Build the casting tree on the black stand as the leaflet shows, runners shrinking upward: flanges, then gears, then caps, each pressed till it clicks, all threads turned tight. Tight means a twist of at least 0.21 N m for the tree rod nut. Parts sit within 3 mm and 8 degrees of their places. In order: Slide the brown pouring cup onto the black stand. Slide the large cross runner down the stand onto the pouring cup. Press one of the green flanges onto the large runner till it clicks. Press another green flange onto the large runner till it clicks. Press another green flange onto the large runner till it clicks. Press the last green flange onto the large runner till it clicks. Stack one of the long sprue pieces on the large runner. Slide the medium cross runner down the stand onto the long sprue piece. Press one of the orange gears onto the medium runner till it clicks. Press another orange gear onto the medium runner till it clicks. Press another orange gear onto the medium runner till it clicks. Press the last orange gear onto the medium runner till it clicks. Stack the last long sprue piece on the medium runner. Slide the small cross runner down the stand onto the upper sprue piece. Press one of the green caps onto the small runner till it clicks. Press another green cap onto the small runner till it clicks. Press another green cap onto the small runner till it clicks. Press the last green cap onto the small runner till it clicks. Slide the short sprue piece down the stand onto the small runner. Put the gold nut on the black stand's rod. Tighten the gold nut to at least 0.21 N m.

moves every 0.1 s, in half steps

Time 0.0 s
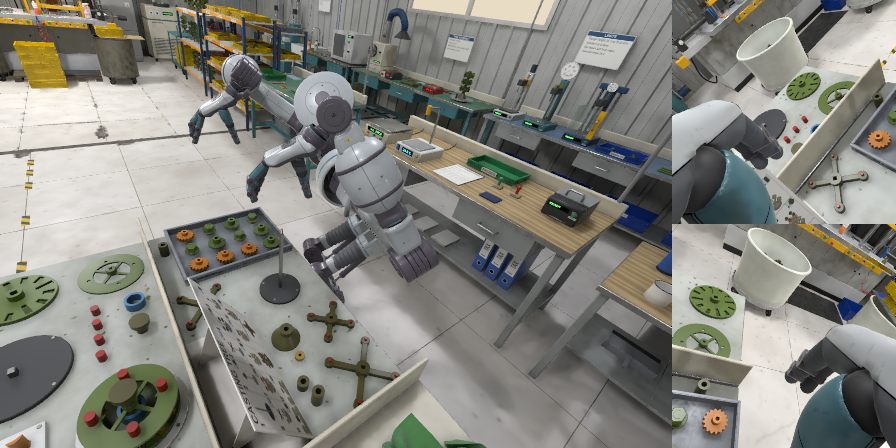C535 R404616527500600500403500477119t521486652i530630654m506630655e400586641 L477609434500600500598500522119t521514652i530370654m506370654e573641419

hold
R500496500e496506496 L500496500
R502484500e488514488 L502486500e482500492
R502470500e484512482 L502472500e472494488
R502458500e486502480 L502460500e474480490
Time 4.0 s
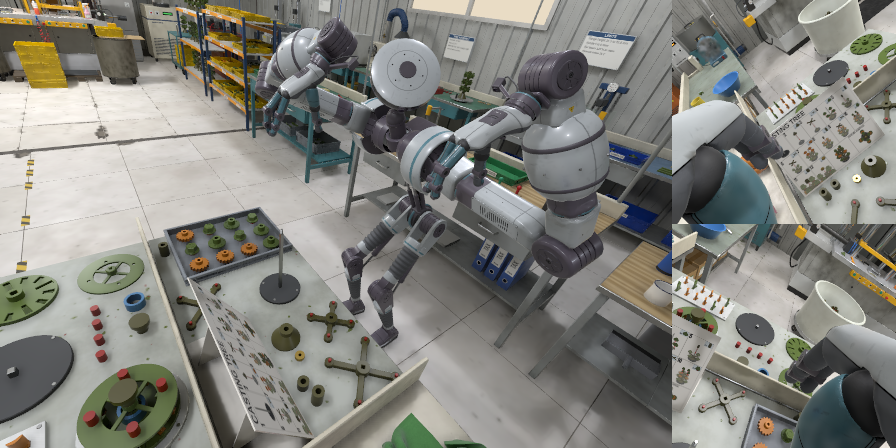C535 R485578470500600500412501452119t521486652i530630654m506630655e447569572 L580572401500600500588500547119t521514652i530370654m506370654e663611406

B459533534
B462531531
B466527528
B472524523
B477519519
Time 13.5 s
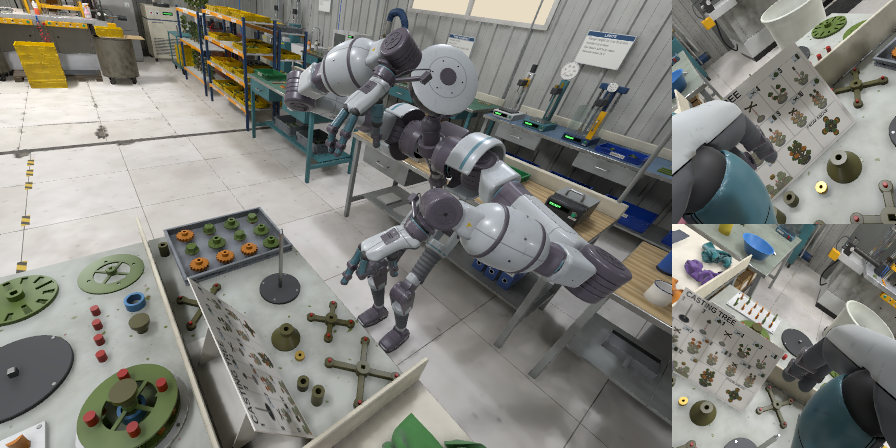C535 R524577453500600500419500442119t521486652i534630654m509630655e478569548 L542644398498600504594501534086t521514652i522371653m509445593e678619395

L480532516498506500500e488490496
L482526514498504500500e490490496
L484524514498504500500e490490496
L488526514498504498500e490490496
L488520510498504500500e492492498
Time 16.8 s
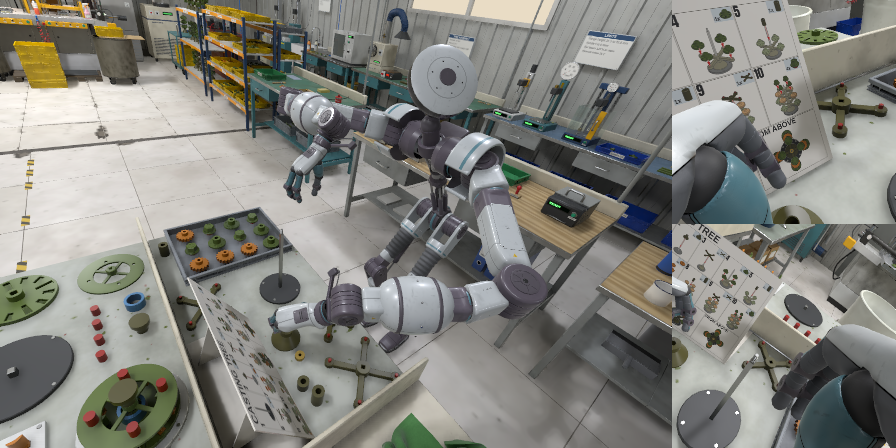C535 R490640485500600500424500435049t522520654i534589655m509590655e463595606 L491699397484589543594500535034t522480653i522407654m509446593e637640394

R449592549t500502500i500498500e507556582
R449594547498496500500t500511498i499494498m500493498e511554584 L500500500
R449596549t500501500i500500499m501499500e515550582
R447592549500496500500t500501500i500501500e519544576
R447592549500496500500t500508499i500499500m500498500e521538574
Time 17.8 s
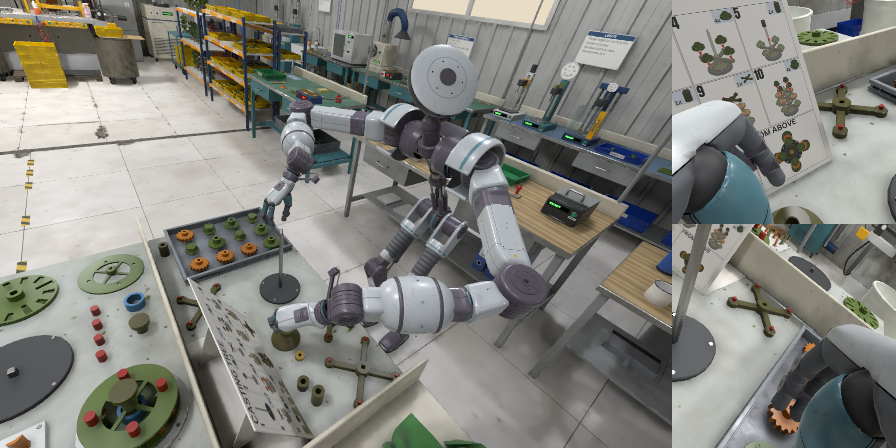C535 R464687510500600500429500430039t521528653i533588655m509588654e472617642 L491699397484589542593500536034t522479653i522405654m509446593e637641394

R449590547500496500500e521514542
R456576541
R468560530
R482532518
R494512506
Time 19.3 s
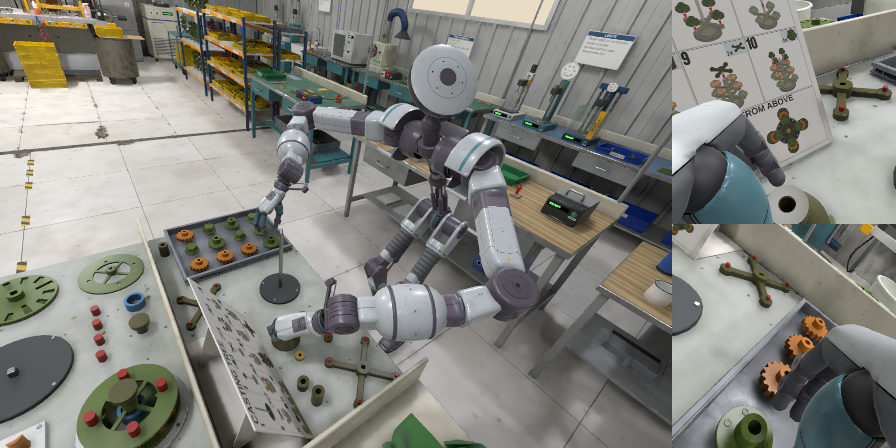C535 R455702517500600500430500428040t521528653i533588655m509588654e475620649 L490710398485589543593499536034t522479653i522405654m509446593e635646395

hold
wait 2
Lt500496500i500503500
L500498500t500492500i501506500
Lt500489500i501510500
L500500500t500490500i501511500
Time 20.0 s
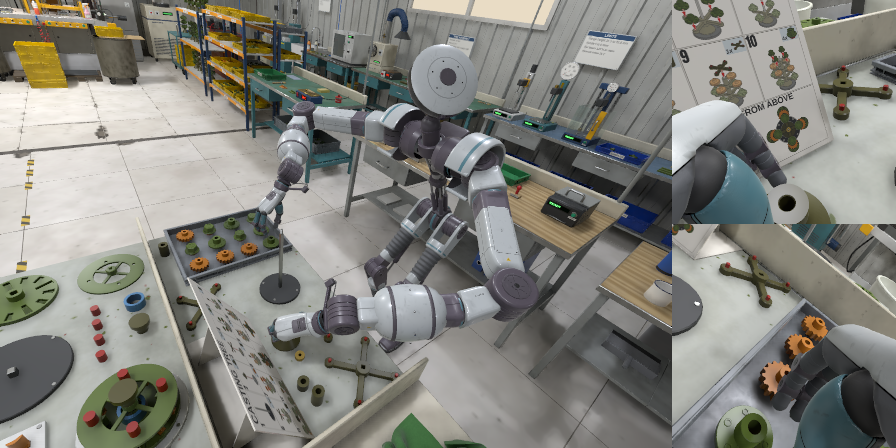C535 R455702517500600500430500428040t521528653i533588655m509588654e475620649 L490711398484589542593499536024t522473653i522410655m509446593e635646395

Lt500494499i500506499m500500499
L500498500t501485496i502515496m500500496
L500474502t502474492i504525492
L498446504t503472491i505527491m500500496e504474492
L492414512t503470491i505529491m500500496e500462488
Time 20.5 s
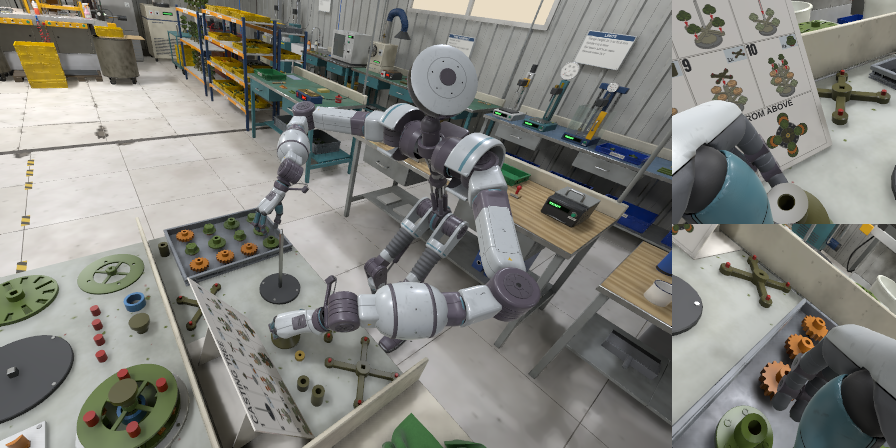C535 R455702517500600500430500428040t521528653i533588655m509588654e475620649 L490706398484589542593499536018t521469652i523414654m509445589e636644395

R500500502 L486400522m500500496e494460488
L476398538m500500496e484464490
L469404546m500500496e474466494
L465408554e468468496
L465408552m500500496e464468496
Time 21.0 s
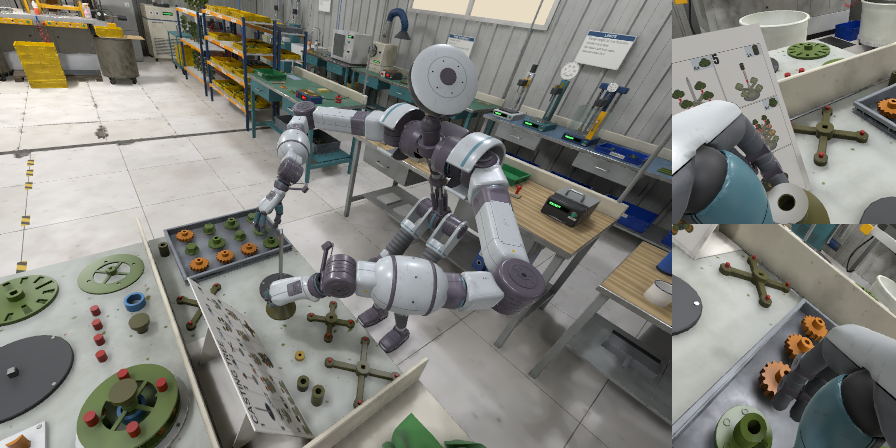C535 R455701517500600500430500428040t521528653i533588655m509588654e475620649 L484682408484589542593500536018t521469653i524414654m509445583e631635393

L467410556500502500500e462468496
L467410554e458468499
L467406554t505471491m500499498e458466501
L467408556e456466503
L471408556e458462503
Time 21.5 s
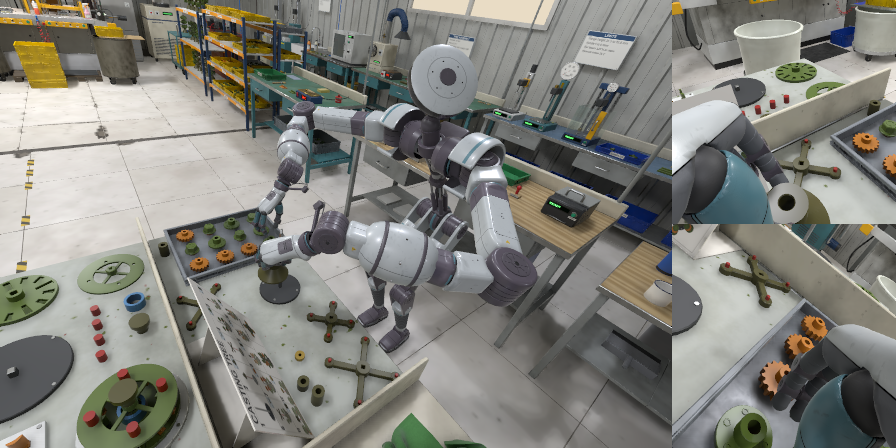C535 R455702517500600500430500428040t521528653i533588655m509588654e475620649 L475660421484589542593500535019t521469653i524414654m509445579e621627392

L475410560
L481410558
L483412558
L487426550
L487446542e468470506
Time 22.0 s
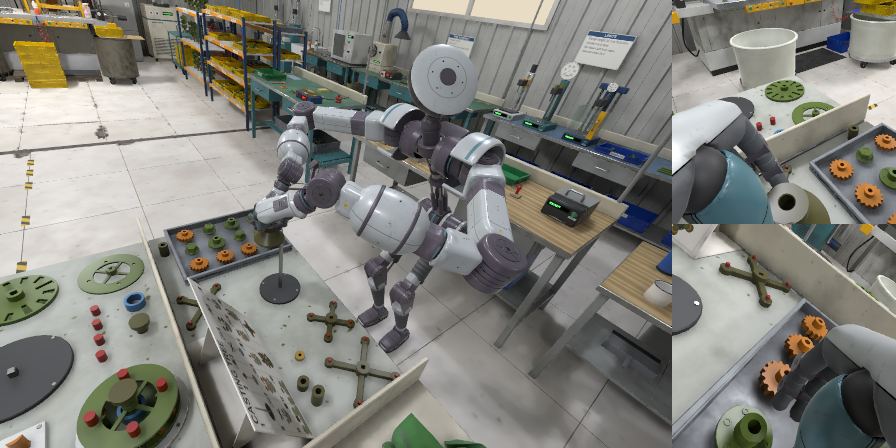C535 R455702518500600500430500428040t521528653i533588655m509588654e475620649 L470638436484589542594500535019t522469653i524414654m509444579e611618394

L492474524
hold
L500500500
hold
L500498500
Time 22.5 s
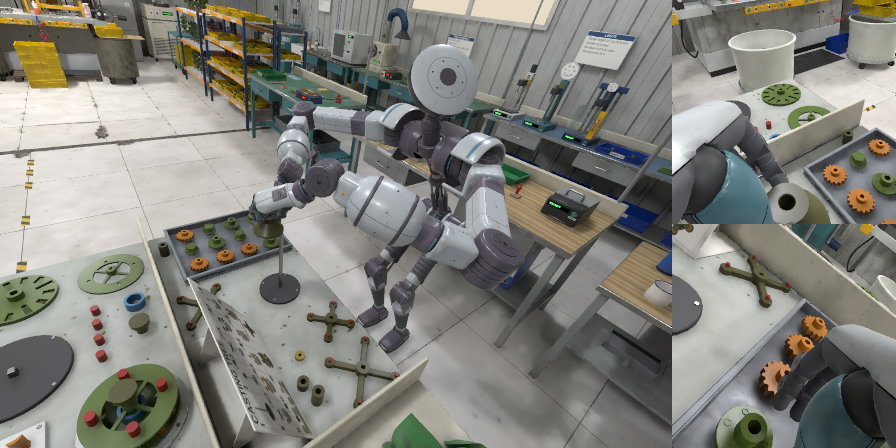C535 R455702517500600500430500428040t521528653i533588655m509588654e475620649 L469635439484589542594500535019t522469653i524414654m509444579e609616394

L506502510
L518508526500500498500
L528512540
L533514546500500498500
L528518540500500498500
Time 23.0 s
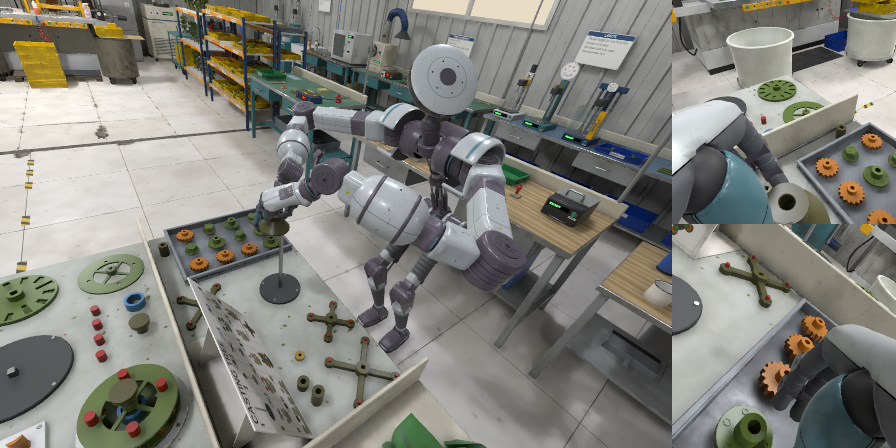C535 R455702517500600500430500428040t521528653i533588655m509588654e475620649 L473637445485589542593499536019t522469653i524414654m509444579e611617393

L520524528
L510528516e508506498
L504528506502500498500
L502526502
L502524500
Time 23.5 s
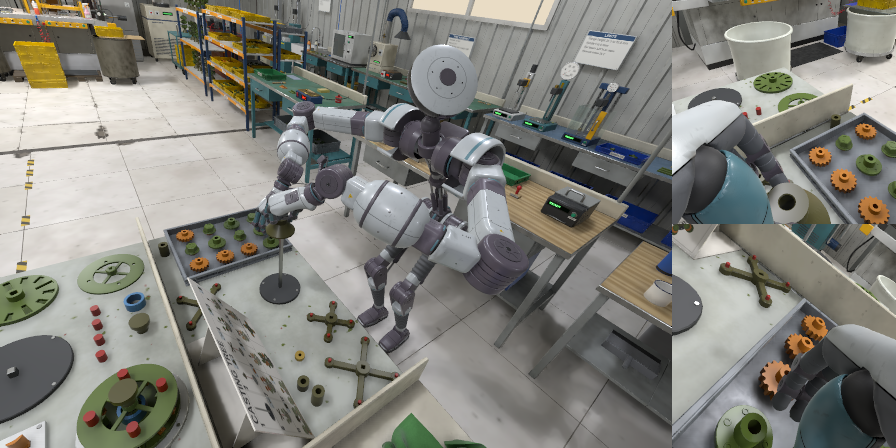C535 R455702517500600500430500428040t521528653i533588655m509588654e475620649 L476644449486589543593498536019t522469653i524414654m509444579e613619393

L500524500
L500524500t505471491
L500520500
hold
L498502500
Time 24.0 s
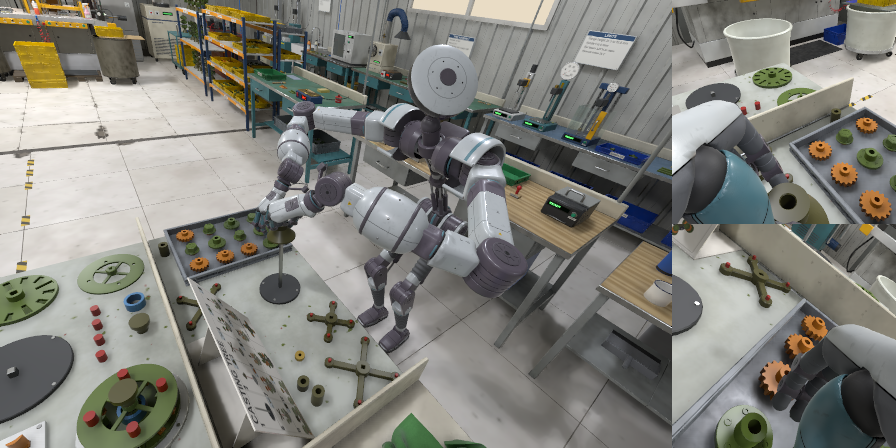C535 R455702517500600500430500428040t521528653i533588655m509588654e475620649 L477649449486589543593497536019t524469653i523414654m509444579e614622393

hold
hold
L498528500
L500560500e508524502
L500588498e514536502
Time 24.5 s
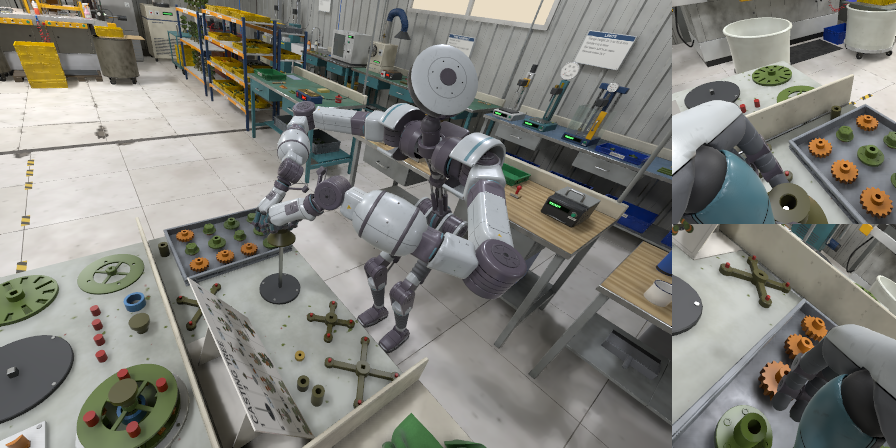C535 R456701518500600500430500428040t521528653i533588655m509588654e475620649 L477654449486589543593497536019t524469653i523415654m509444579e614624393

L498598498e512542504
L498602500e510548506
L498600500e508546508
L500600500e508544508
L500600500t503469491e506544510
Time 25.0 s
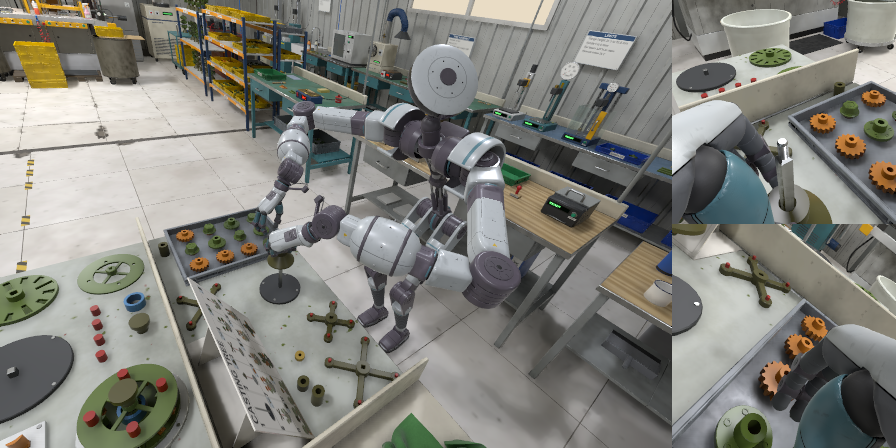C535 R455701518500600500430500428040t521528653i533588655m509588654e475620649 L477678449486589543594497535019t523470653i523415654m509444579e617634395

L500602500e506546510
L500598498e506544512
L500594500e504544512
L500586500e502538512
L500570500e502532510
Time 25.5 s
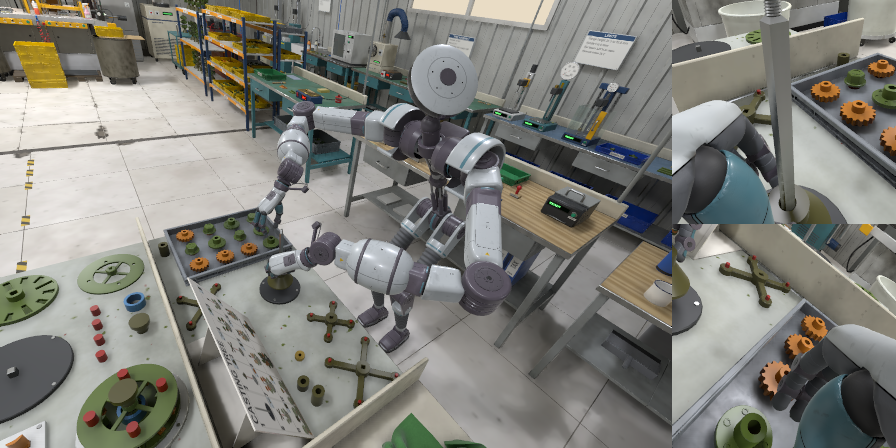C535 R455702518500600500430500428040t521528653i533588655m509588654e475620649 L477702449487589543594497535019t523469653i523415654m509444579e618645398

L500546498e502520508
L500520498e502510504
L500508500e502504502
hold
hold
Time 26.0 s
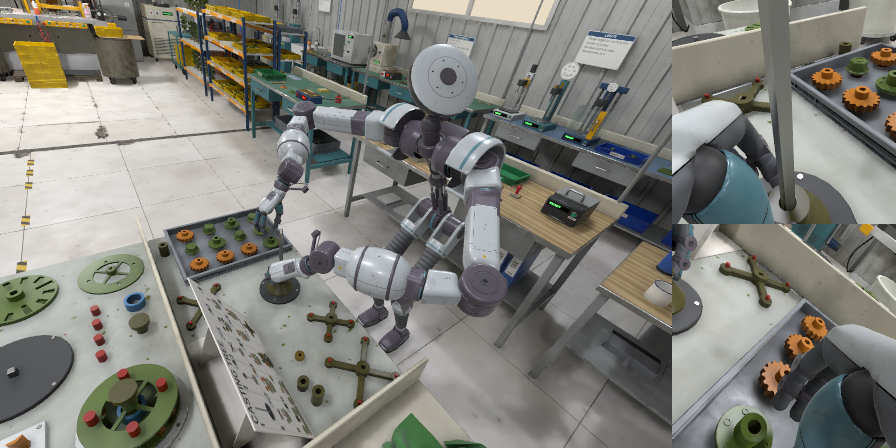C535 R455702518500600500430500428040t521528653i533588655m509588654e475620649 L477708449486589543594498535019t523469653i523415654m509444579e618648399

hold
Lt501484497i501514497
L500498500t499500500i500501500
Lt500501500i500499500
hold
Lt501500500i500499500
L502496496t501500500
L506478482t500504500i499496500m500500501
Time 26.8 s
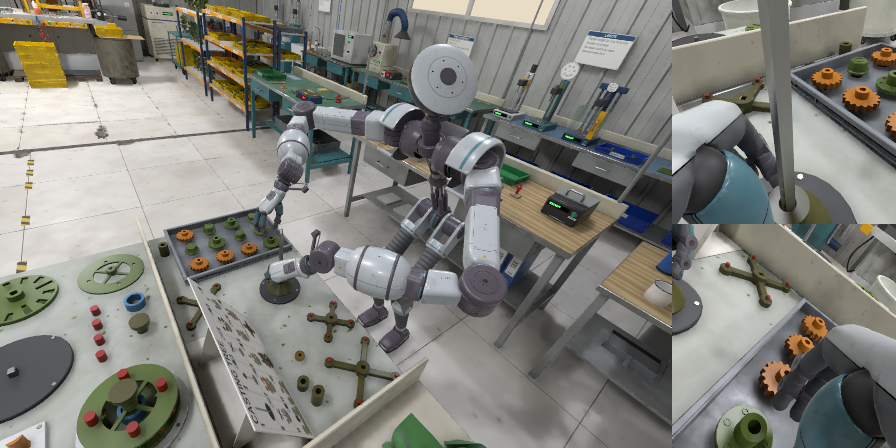C535 R455702518500600500430500428040t521528653i533588655m509588654e475620649 L477708449486589543594497535024t523472653i523412654m509444579e618648399

L516458464t500510500i499490500m500501506
L531444444498494498500t499509500i499489500m500502509
L549444433496486496500t499506500i499494500m500502509e556456475
L567450429494478492500t499501500i499500500m500500507e570454475
L581460431492472490500m500499505e576458479
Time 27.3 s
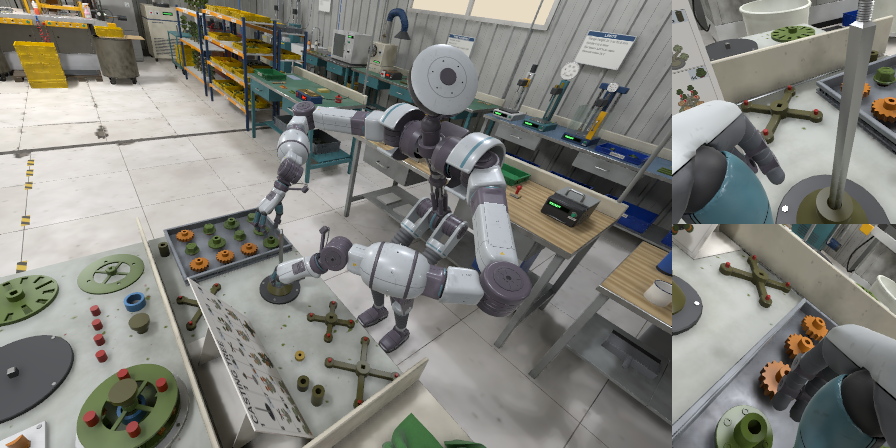C535 R455702517500600500430500428040t521528653i533588655m509588654e475620649 L485697437485590540591497541036t522481653i522402654m509447588e629639394

L587468431490470488500i500501500
L587468429490468486500m500500502
L585468429490468486500
L585468429490468486500e566462493
L585470429488468486500e562462495
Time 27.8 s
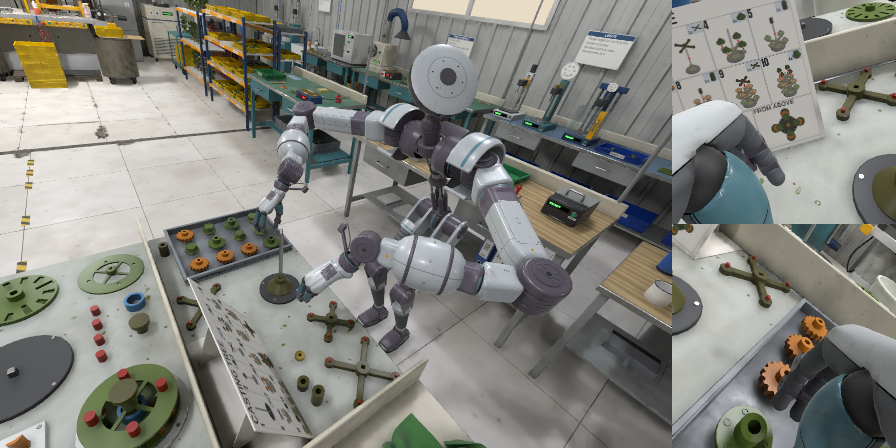C535 R455702518500600500430500428040t521528653i533588655m509588654e475620649 L509688417484595527574493567035t521481653i522404655m509446593e649631391

L585468429488468486500e560464497
L585470431490468486500e560466499
L585470429490468486500
L585468427488468484500
L585470429488468484500
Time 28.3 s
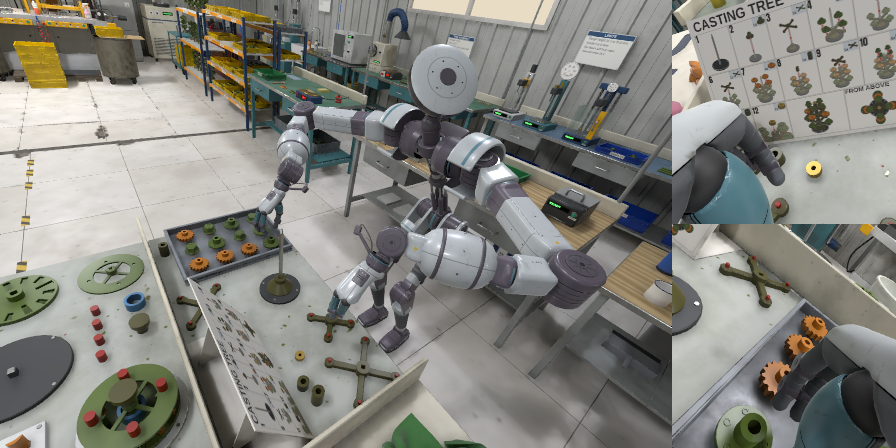C535 R455702518500600500430500428040t521528653i533588655m509588654e475620649 L531680399488598515552493585035t521481653i522404655m509446593e664623392

L585470429490468486500
L585470429490468486500
L585470429490468486500e540474508
L579470431490468486500e536472506
L567474441490472488500
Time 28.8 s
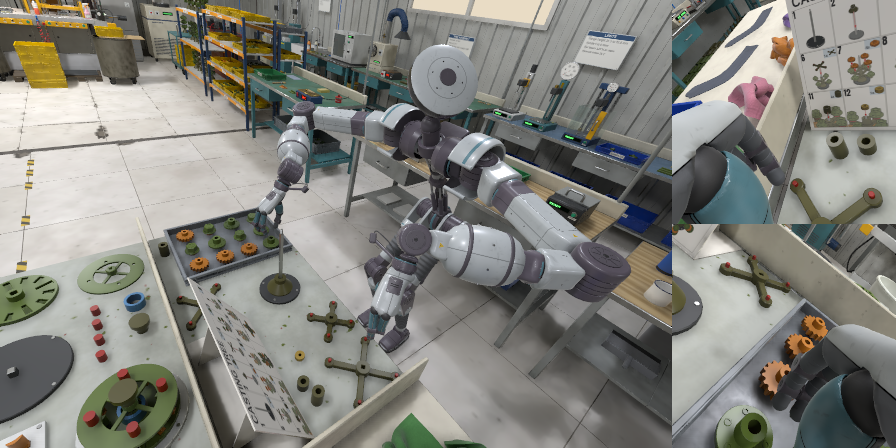C535 R455702517500600500430500428040t521528653i533588655m509588654e475621649 L552672382496600504525497597035t521481653i522404655m509446593e676617394

L551480453492480490500
L530490474496488492500
R500500500500498500500
hold
hold
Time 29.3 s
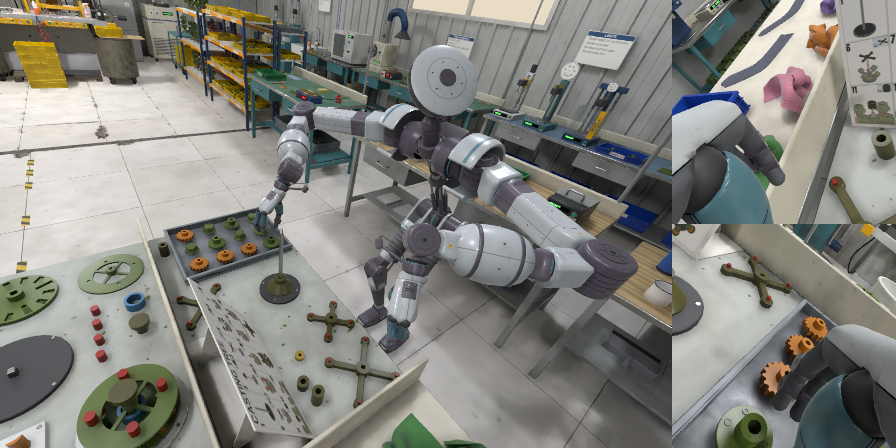C535 R455701517500600500431500428040t521528653i533588655m509588654e475621649 L560669375500600501516499599035t521481653i522404655m509446593e679615394

L500500500
Lt500501500i500498500m500500501
Lt500508501i502490502m499498514
Lt500519501i505480502m498482542
Lt500528499i507473499m499455556
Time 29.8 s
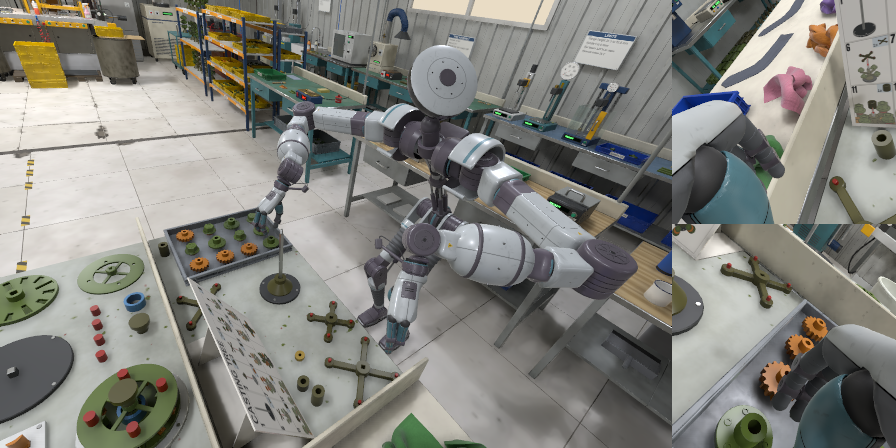C535 R455701518500600500431500428040t521528653i533588655m509588654e475621649 L560669375501600501516499599058t521492655i525389657m507440621e679615394

Li507477498m501429546
Lt500516497i508486497m502448522
Lt500508498m502469503
Lm501486499
hold
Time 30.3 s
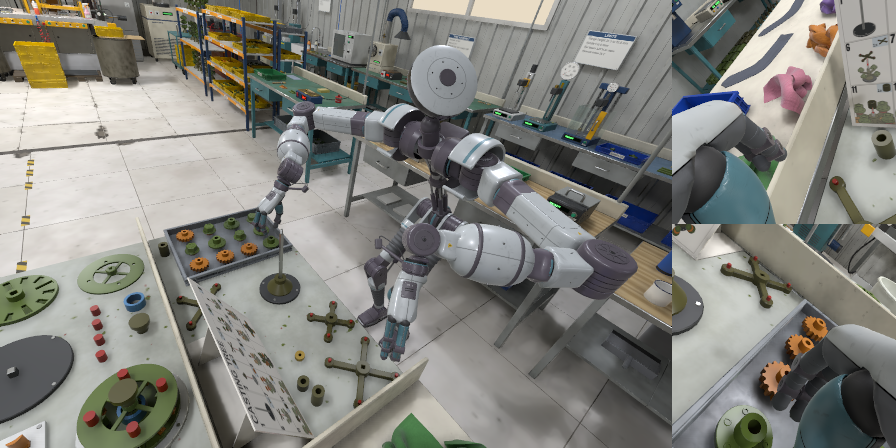C535 R455701518500600500431500428040t521528653i533588655m509588654e475621649 L560669375501600501516499599119t521513652i533375655m509373654e679615394

hold
hold
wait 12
L500530500t500492501i500499499m500503500
L500562500t500488501i500503499m500507500
L500594500t500486501i500505499m500510500
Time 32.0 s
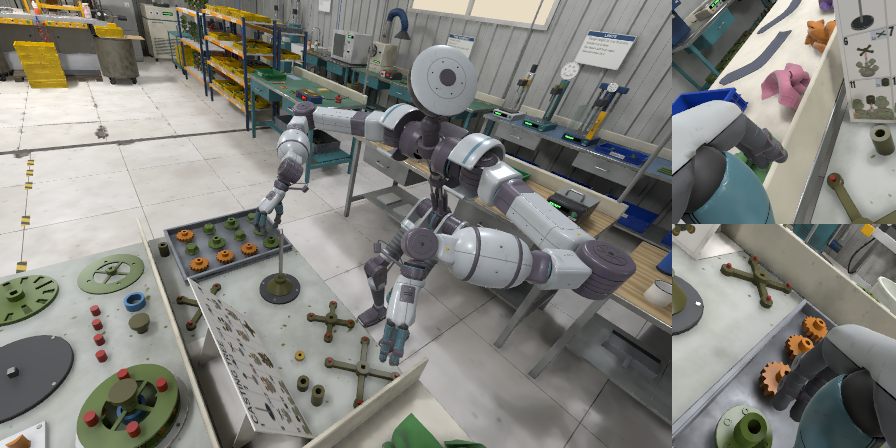C535 R455701518500600500431500428040t521528653i533588655m509588654e475621649 L560675375501600501516499599112t522507653i533377656m509373654e678617394

L500608500t500488500i500506498m500511500
L500616500t500489500i501507499m500511500e494528502
L500614502t500489500i501509500m500511500e490524500
L500596502t500488500i500510500m500511500
L500576502500500502500t500488500i500511500m500511500
